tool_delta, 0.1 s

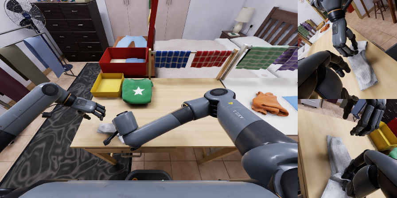R -146 543 226, 8 99 -9, -62 12 77, 0, tips 18 43 120, 25 58 123, 6 60 123, -14 59 121. L -296 495 282, 6 100 0, -100 6 -1, 56, tips 17 -10 124, 27 -82 124, 6 -83 125, -16 -83 121. Base. Head 0 50. Camera 1350, 0 77 64, 100 0 0

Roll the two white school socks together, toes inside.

R500498500503500500500t503521490i499486495m500494498r500498500 L500500500t500500500i500500500m500500500r500500500 B500500500
